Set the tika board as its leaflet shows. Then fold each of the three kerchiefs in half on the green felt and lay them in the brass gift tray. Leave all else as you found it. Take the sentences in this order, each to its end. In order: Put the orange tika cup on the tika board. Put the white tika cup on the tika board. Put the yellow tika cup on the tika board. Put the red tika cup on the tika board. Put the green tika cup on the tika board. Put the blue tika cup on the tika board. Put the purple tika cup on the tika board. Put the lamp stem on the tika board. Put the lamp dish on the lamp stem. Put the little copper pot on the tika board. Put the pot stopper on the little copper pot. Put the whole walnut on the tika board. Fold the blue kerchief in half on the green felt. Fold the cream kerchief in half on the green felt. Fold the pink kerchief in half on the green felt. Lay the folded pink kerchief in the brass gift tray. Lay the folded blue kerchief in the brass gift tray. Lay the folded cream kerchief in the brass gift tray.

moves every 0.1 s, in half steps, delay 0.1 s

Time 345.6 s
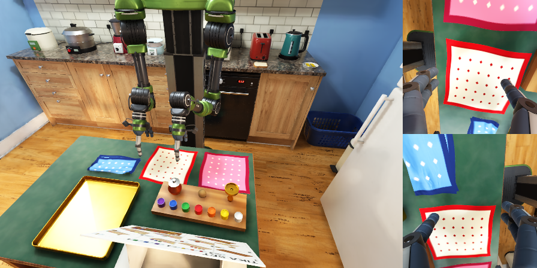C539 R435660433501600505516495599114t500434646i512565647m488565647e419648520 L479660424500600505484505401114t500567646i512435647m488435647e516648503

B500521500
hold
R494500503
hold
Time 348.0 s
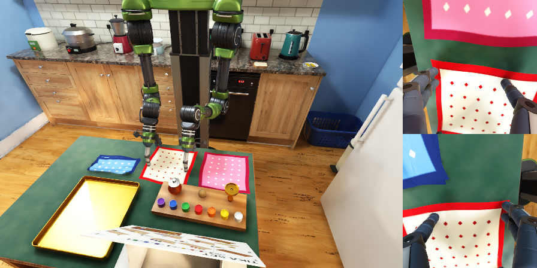C539 R441677433501600505523495597114t500434646i512565647m488565647e427649526 L486676423500600505479505402114t500567646i512435647m488435647e529649507

L500506502
hold
hold
Lt500499499
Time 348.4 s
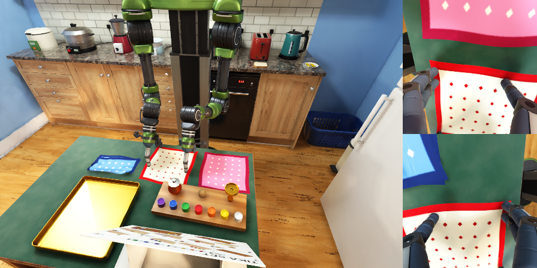C539 R441677433501600504523496597115t500433645i512565647m488565647e427649527 L486677423500600505479504402114t500567646i512435647m488435647e529649508

Rt500501500
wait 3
L501500504
R501502506 L501500506t500499501
R501502508 L502502510
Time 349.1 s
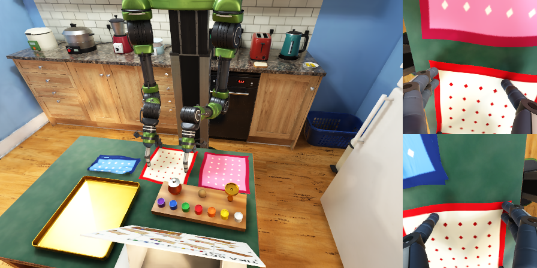C539 R441677433501600504523496597114t500434645i512565647m488565647e427650527 L486677423500600505479505402114t500567645i512435647m488435647e529649508

R502502512 L502502512
R502502514 L504502513t500497501
R503502516t500503501 L504500513
R503502516 L505500515t500496502
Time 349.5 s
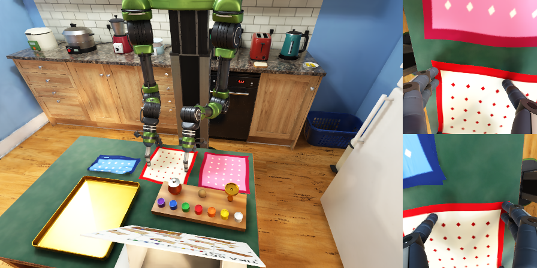C539 R441677434501600504523496597116t500432645i512565647m488565647e426650528 L486677424500600504479504402116t500569645i512435647m488435647e530650509

R503502516 L503500516t500495502
R503502516t500505502 L503502516
R505502515 L503502516
R505502515 L504502513t500495501
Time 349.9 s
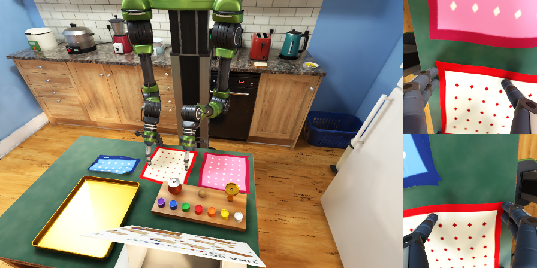C539 R441677436501600504523496597116t500432645i512565647m488565647e426650529 L487677426500600504479504402115t500567645i512435647m488435647e531650511

R505502515t500506502 L504502513
R502502514 L504502511
R502502512 L502502512t500495501
Rt500506501
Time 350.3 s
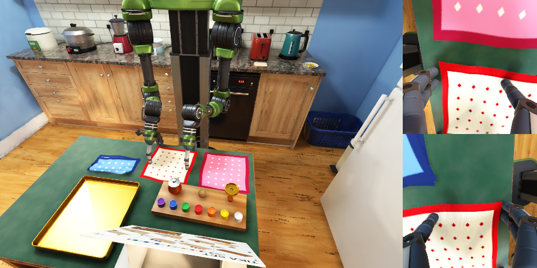C539 R442677437501600504523496597115t500433646i512565647m488565647e426650531 L487677427500600504479504402114t500566645i512435647m488435647e532650512

hold
Rt500506501
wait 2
R501502506t500502501i500502500m500502500 L501502506t500498501i500498499m500498499
R502502510502500500500t500499502i500504500m500504500 L501502508500502498500t500501502i500495500m500495500
R504504513500500500500t500497502i500504500m500504500 L502504512t500503502
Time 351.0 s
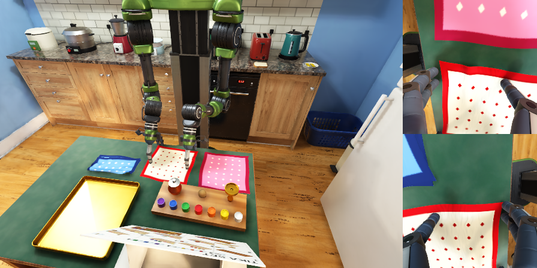C539 R442677438501600504523496597114t500435646i512566647m488566647e426650531 L487677428500600504479504402114t500566646i512435647m488435647e532650513

R505504515t500497501 L502504514t500503501m500497500
R504504513t500498500m500501500 L502504514500500500500t500502500i500499500
R502504512 L502504512t500501500
R502504512 L502504512
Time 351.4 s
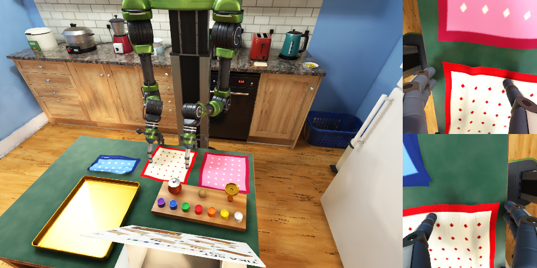C539 R442677439501600503523497597124t500428646i512570647m488570647e425650533 L488677429501600503478503402124t500571646i512430647m488430647e533650514

R502504514 L502502512t500498500
R504502513 L502502512
R504502513t500505501 L502502512t500496501
R502502514 L502502512t500496501
